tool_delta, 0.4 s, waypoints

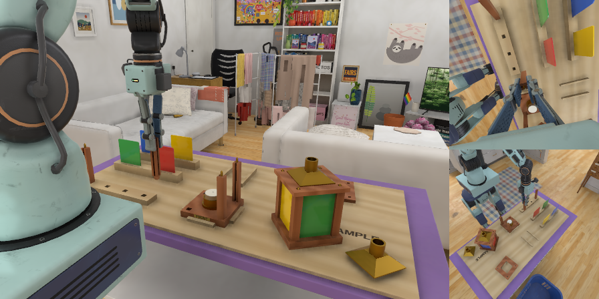R -173 248 737, 0 100 0, 42 0 91, 15. Base. Camera 406, 0 34 94, 100 0 0

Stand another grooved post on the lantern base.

R411525510500499500485
